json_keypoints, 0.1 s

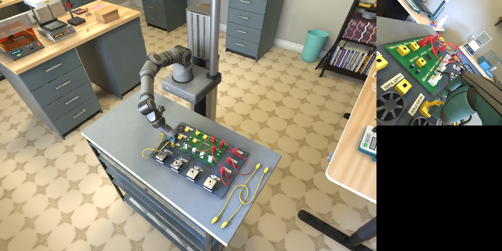R 537 328 900, 0 5 -100, -3 100 5, 0, tips 13 31 104, 13 48 105, 5 37 53. Base. Camera 1007 849 1758, -51 -45 -73, -62 78 -5
{"arm": {"points": [537.5, 322.1, 1019.9, 537.5, 318.1, 899.6, 536.9, 338.1, 900.6], "thumb": [12.7, 30.7, 103.7], "index": [13.3, 48.3, 105.2], "middle": [5.0, 37.3, 53.2]}, "base": [0.0, 0.0, 0.000]}

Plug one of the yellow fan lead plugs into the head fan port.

{"arm": {"points": [537.9, 322.6, 1013.8, 537.7, 318.0, 893.4, 537.1, 338.0, 894.3], "thumb": [15.2, 54.1, 93.3], "index": [18.2, 23.6, 92.4], "middle": [5.0, 37.3, 53.0]}}
